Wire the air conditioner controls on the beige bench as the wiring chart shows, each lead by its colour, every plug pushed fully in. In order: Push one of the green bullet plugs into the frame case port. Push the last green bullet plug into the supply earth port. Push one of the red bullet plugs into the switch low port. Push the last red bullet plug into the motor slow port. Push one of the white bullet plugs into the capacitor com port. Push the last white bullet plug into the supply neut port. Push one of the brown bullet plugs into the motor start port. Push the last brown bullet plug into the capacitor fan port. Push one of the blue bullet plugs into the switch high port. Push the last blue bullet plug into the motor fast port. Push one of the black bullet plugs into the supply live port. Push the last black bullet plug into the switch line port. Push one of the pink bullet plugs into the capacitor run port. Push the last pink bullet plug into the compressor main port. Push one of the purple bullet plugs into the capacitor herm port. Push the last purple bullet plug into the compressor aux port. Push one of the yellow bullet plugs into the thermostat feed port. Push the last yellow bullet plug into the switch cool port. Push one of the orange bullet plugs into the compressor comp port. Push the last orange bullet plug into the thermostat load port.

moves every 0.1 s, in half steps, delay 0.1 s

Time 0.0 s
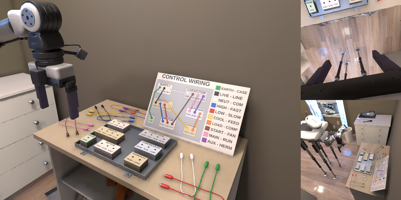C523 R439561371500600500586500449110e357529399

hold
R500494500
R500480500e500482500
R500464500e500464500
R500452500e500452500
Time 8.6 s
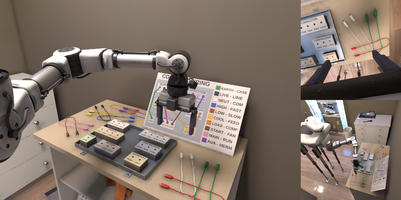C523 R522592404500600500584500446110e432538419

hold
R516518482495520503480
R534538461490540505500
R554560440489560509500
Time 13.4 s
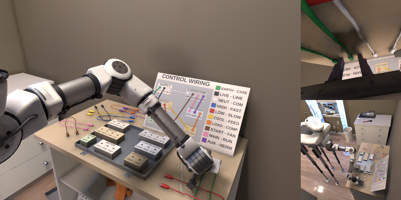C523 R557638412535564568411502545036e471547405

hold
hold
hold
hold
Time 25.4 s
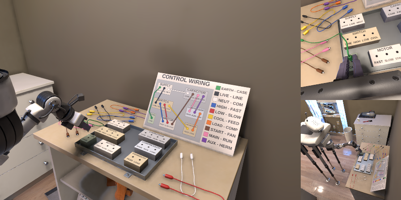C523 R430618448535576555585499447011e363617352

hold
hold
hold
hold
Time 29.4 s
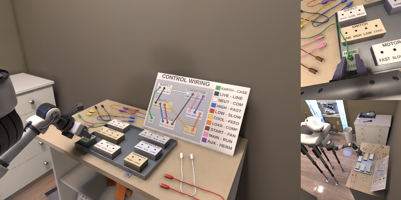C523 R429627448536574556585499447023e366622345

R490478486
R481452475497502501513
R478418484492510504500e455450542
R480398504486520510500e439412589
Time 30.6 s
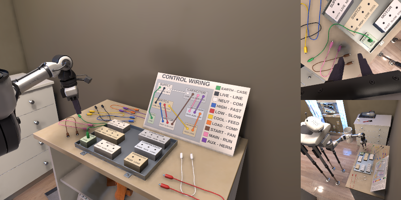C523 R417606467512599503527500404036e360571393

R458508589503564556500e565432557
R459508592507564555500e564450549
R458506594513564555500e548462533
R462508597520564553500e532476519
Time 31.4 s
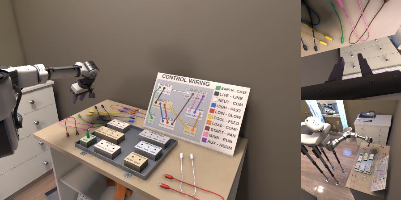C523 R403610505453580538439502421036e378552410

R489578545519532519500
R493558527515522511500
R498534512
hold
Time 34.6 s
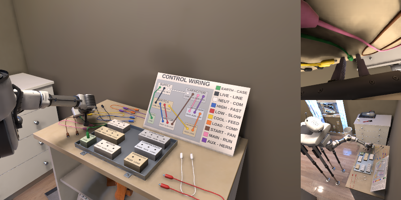C523 R399638515455564562420502440027e379568408

hold
hold
hold
hold
hold
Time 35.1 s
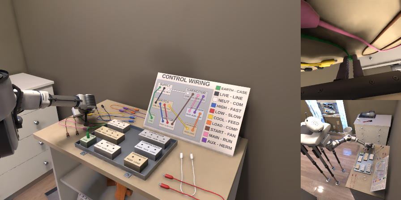C523 R399638515455564562420502440011e379568408

hold
R501472498
R503436497498498499500
R509396490494488494500
R521380482485474487500
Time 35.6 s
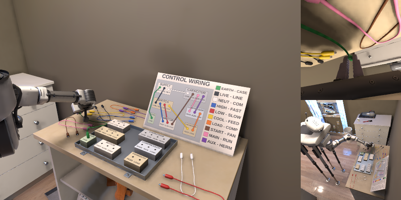C523 R399630515455565561421502439011e377565408

R535388471477458475500e538438525
R549412461470444465500
R559446454468436456500
R567478451471432453500
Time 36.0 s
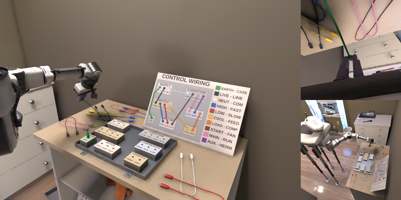C523 R409608507457586528450503414011e386553414

R569494451477432448500
R572498454484432446500
R571496458491432444500e493522496
R573496463500432443500e466534487
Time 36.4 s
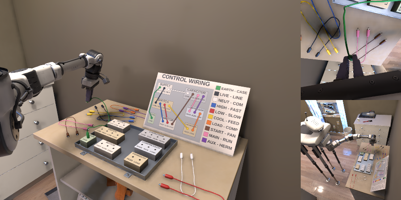C523 R423606497486599502498501400011e392557416

R570494466506432443500e443546475
R569492470512432445500
R568492472519434447500
R569492476527434450500
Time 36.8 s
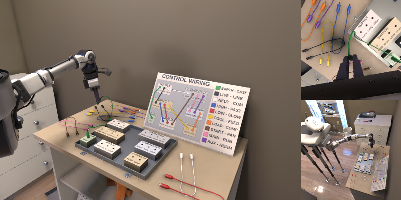C523 R438604491523597512546501411011e379569408

R566494478533432452500
R562502478535434457500
R552536482532448468500e482596441
R541570484523466480500e499588447
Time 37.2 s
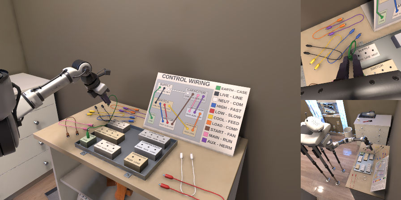C523 R449604487536582544578499437011e372584399

R525576489514482490500e507568460
R510560495
R503534499
hold
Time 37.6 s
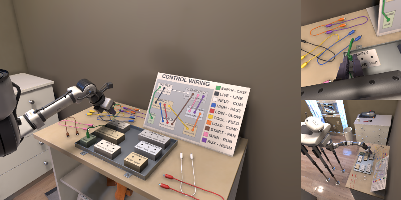C523 R453618485535576555585499447011e373599390

hold
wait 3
R500498500
hold
hold
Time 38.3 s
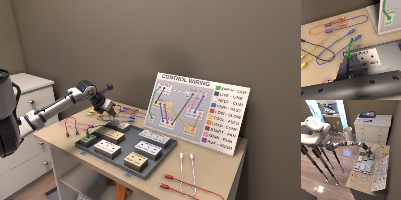C523 R453618485535576555585499447011e373599390

hold
R499508502
R499516502
R500524500
R500524500
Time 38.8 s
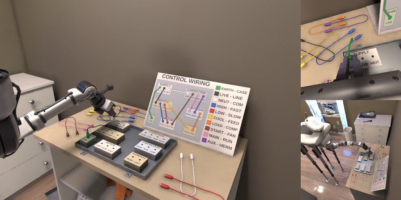C523 R453620486535576555585499447011e373600390

R500522500
R500518500
R500518500
R500520500
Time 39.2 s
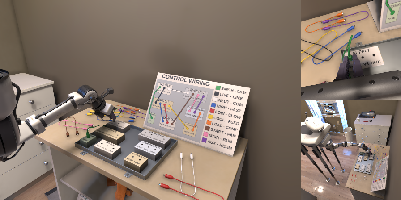C523 R453624486535576555585499447011e374602388

R500528500498500499500
R500532500
hold
R502520501
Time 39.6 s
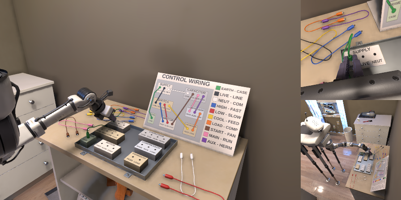C523 R453627486536575556585499447011e374604387

hold
hold
R500510500497500501500e497494503
R500502500500500500512
R500500500
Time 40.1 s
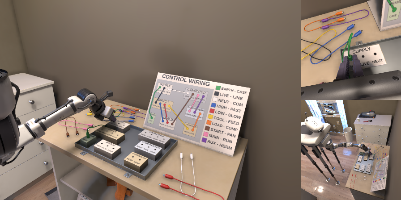C523 R453627486536574556585499447011e373604387

hold
hold
hold
hold
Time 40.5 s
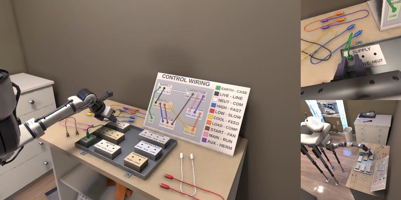C523 R453627486536575556585499447023e374604387

R498496499
R490478486
R484452472498502499500
R491416463495504503500
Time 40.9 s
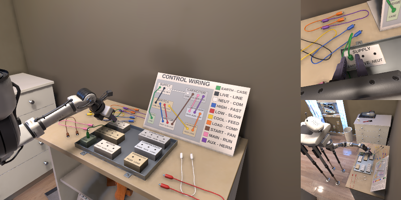C523 R452624484536575556585499447023e371603386

R502390463492508506513e479440531
R517380461489514509500e486418550
R532386456484520511500e499410559
R556418432474530521500e522410566
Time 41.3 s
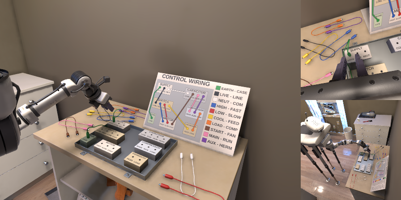C523 R452605477537578550582499442023e368593391

R574458409468540532500e544416569
R583494395466548539500e563428569
R584514393465550541500e583438567
R584524393468550544500e589424563
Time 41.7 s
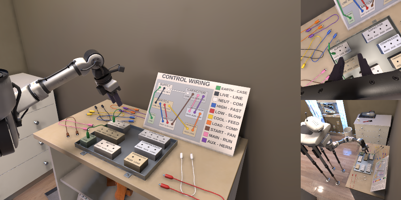C523 R466594459529593524564500423036e376576405

R582526392474552548500e596388559
R577526395479550552500e609368553
R573524400483548551500e637370539
R574524402489548553500e661388522
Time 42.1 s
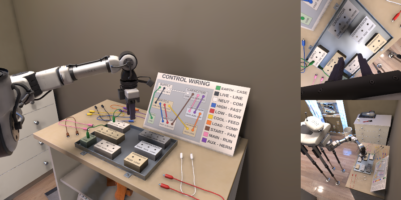C523 R484601434494600498527500404036e404549419

R576520405493550553500e678400502
R577520407498550552500e690422481
R576522411502548551500e697450460
R574534415506546551500e695472438
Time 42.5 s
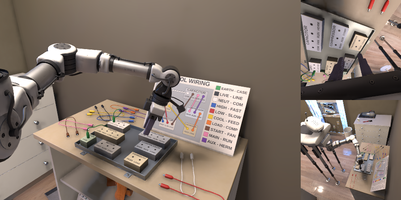C523 R500606414457590504491500400036e443532416

R572548423512544546500e683502426
R561564436513536536500e648532429
R548574451510528527500e612558440
R532566468506520519500e573556457
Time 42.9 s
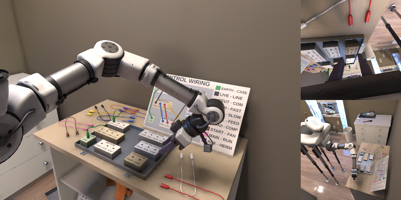C523 R514617399435572526464500407036e475537402

R521548480504514512500
R510526489
R504510495502502501500
hold
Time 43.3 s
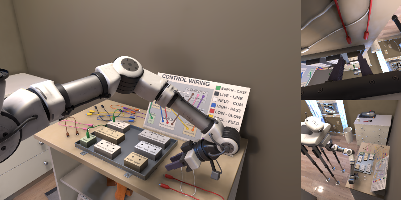C523 R517625396432566533456499410036e481543398

hold
R498516499
R497534497
R497546497
